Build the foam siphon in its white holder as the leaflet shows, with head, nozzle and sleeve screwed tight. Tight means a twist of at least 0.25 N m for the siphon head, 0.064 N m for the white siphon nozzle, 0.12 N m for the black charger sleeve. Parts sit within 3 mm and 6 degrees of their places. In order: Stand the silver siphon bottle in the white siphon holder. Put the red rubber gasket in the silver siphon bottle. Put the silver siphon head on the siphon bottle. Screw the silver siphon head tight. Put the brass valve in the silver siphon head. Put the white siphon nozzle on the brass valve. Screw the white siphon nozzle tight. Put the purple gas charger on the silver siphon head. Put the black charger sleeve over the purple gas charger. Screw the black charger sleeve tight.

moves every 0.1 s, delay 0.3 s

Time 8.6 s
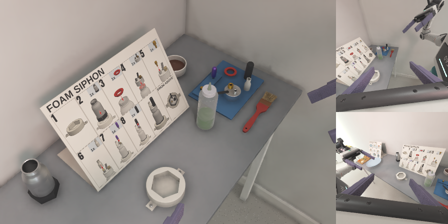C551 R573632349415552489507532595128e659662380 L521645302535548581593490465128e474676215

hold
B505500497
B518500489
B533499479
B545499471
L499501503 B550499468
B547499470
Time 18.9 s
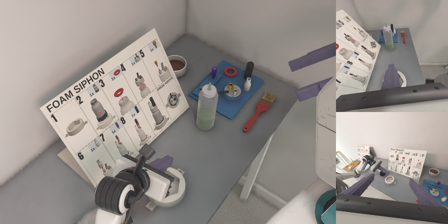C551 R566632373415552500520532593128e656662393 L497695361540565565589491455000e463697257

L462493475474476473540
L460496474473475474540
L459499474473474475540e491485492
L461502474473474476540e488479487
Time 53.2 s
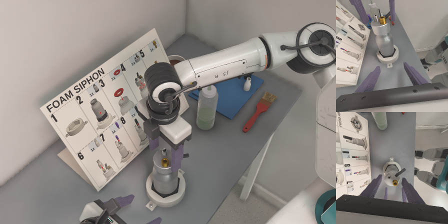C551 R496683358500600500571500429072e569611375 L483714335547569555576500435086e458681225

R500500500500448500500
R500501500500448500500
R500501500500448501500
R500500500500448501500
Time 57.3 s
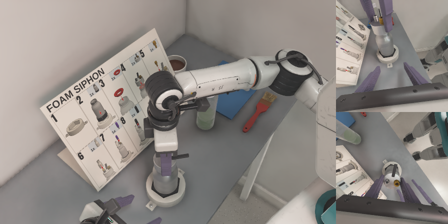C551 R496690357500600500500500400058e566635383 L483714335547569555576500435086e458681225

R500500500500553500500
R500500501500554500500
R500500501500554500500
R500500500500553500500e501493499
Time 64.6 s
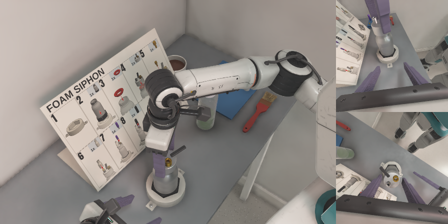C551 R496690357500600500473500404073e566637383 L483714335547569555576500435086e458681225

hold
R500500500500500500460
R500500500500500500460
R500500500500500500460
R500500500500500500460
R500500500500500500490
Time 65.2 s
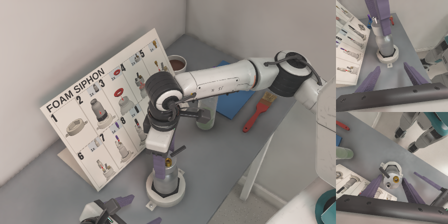C551 R496691357500600500473500404069e566637383 L483714335547569555576500435086e458681225

R500500500500500500490
R500500500500511500490
R500500500500532500500
R500500500500545500500
R500500500500549500500
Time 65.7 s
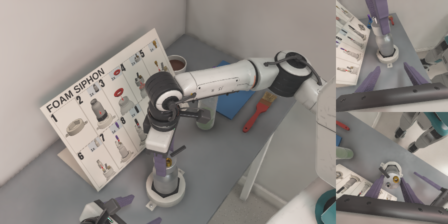C551 R496691357500600500470500404057e566637383 L483714335547569555576500435086e458681225

R500500500500549500500
R500500500500549500500
R500500500500549500500
R500500500500549500500
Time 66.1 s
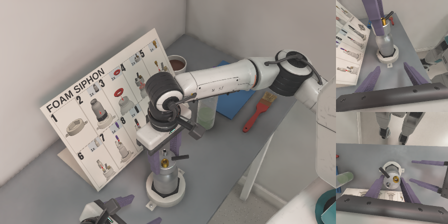C551 R496691357500600500417500444057e566636383 L483714335547569555576500435086e458681225

R500500500500549500500
R500500500499549500500
R500500500499550500500
R500500500500550500500
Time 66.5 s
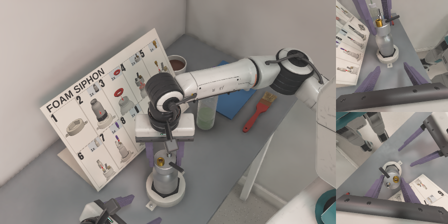C551 R496691357500600500401500517057e566635383 L483714335547569555576500435086e458681225

R500500500500549500500
R500500500500549500500e501493499
R500500500500549500500
R500500500499549500500
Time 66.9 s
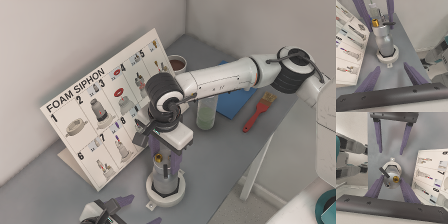C551 R496691357500600500441499580057e566633383 L483714335547569555576500435086e458681225

R500500500499549500500
R500500500500549500500
R500500500500549500500
R500500500500550500500
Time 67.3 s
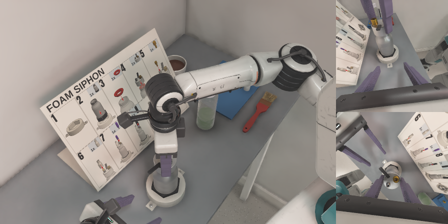C551 R496691357500600500512500599057e567631382 L483714335547569555576500435086e458681225

R500500500500550500500
R500500500500549500500
R500500501500542500500
R500500501500530501500
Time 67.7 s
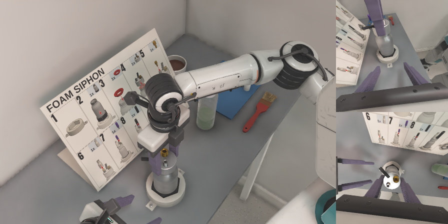C551 R496691357500600501578499563057e567629382 L483714335547569555576500435086e458681225

R500500500500517501500
R499500500500508500500
hold
R500500500
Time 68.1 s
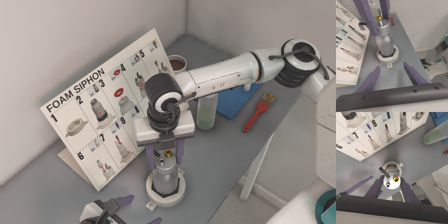C551 R496691357500600500599500513057e567627382 L483714335547569555576500435086e458681225

hold
R500500500500503500500
R500500500500506500500
R500500500500507500500
hold
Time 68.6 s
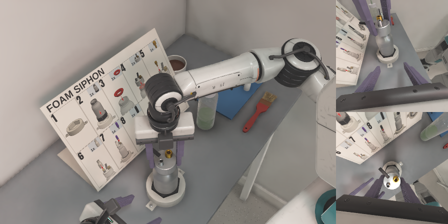C551 R496691357500600500599500510057e567627382 L483714335547569555576500435086e458681225

R500500500500503500500
hold
hold
R500500500500502500515
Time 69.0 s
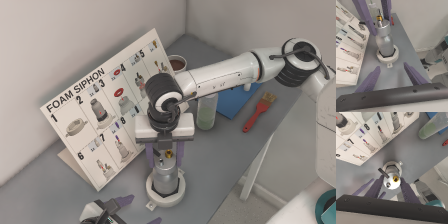C551 R496691357500600500600500505058e567627382 L483714335547569555576500435086e458681225

hold
hold
hold
hold
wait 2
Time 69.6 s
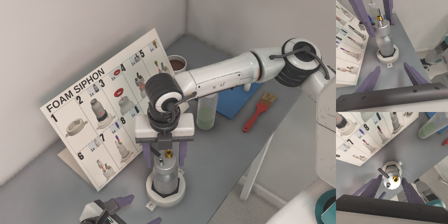C551 R496691357500600500600500504073e567627382 L483714335547569555576500435086e458681225

hold
R500491500
R500481500
R500478500500499500500
R501480501500497501500
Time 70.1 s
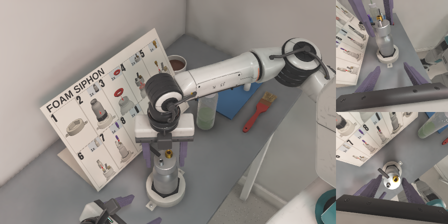C551 R496690358500600500600500503073e567626381 L483714335547569555576500435086e458681225

R505482504501492502500
R512486508501488503500
R522491516502485505500
R532495523502483505460
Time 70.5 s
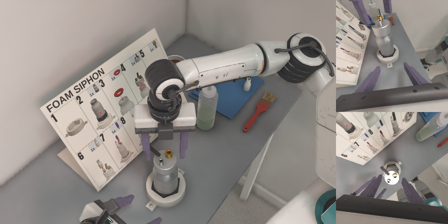C551 R497681358499600501600501509073e569622381 L483714335547569555576500435086e458681225

R538500528502484505460
R540504531502485505460
R539507533503486505460
R538509535503488505500
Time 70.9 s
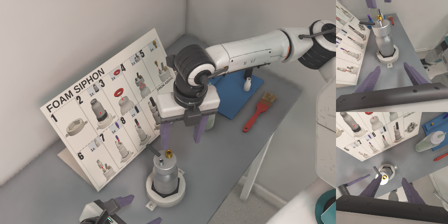C551 R510678368490599503594509533065e586622393 L483714335547569555576500435086e458681225

R536511536503488505500
R534512537503488505500
R532513538504489505500e552515503
R531514539504489505500
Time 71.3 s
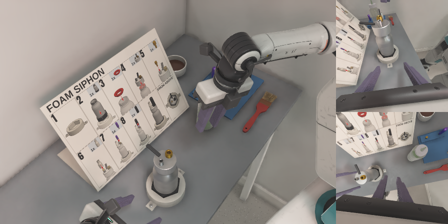C551 R527682383480598504584515552025e611629402 L483714335547569555576500435086e458681225

R528515541505489506500
R525516543506489507500
R520517545506489507500
R516518546507488508500
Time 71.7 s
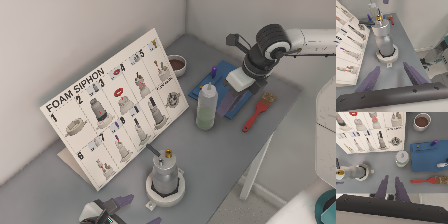C551 R541689401470595506572518567025e635637402 L483714335547569555576500435086e458681225

R510519547508488509500
R504520547509489510500
R497520545510489510500
R491520542511489510500
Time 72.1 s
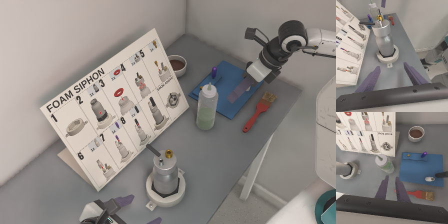C551 R548697421457590509556519581025e650645398 L483714335547569555576500436086e458681225

R485519536512490511500e498509501
R480518531512491512500
R476516525512492511500
R475516519512493510500
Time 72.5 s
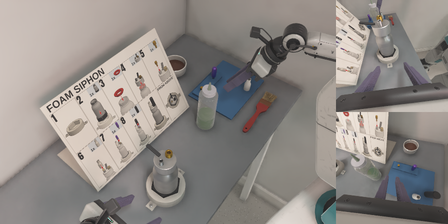C551 R545706440441580514539513591025e651650397 L483714335547569555576500436086e458681225

R479512512510495509500
R485508506507497507500
R491503501504499504500
R497501500
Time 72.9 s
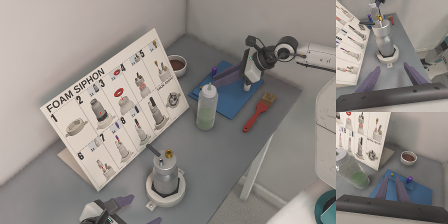C551 R535713449429567519528502596025e648657398 L483714335547569555576500436086e458681225

hold
hold
R494504501
R489509502
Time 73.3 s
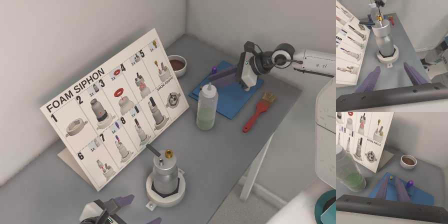C551 R533714450426564521527500596025e647658398 L483714335547569555576500435086e458681225

R487512502
R487512503
R488510503
R491507502
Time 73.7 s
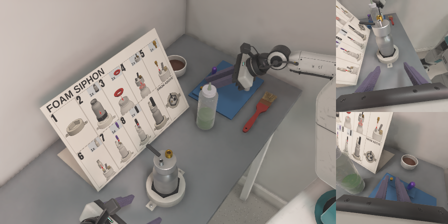C551 R530717450426564520527500596025e643660399 L483714335547569555576500436086e458681225

R496504501
hold
R500500500
R500499500500500500475
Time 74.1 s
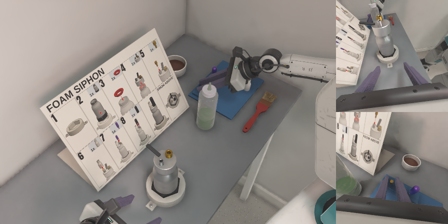C551 R526720451426564521527500596025e639662400 L483714335547569555576500436086e458681225

hold
hold
R500500500
hold
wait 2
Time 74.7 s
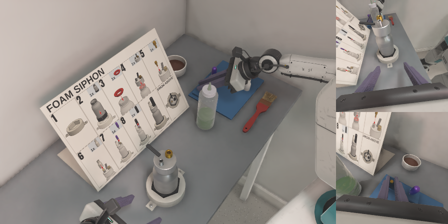C551 R526720451426564521527500596011e639662400 L483714335547569555576500435086e458681225

hold
R500492500
R499482500500499500500
R497474499500495500500
R494470496500492500500
R487463490500490499500
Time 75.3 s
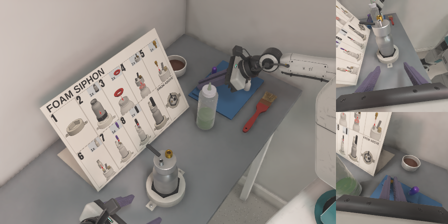C551 R526716451426564520526500597011e639660400 L483714335547569555576500435086e458681225

R479458484500488499500
R475458478500489500500
R474461471500491500500
R476465466500493500500e486482504
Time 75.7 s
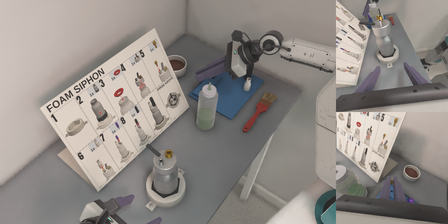C551 R520700447424565509511500599011e635656402 L483714335547569555576500436086e458681225

R477469462500494500500
R479474458500495500500
R481477455499496500500
R482478453499497500500
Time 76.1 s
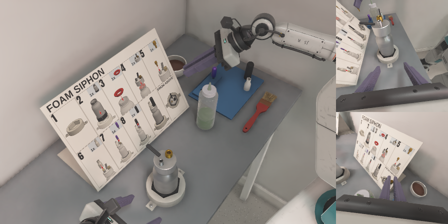C551 R509684432424565500500499600011e629649404 L483714335547569555576500435086e458681225

R484480452500497500500
R486484450500497500500
R487486449
R488487449500499500500
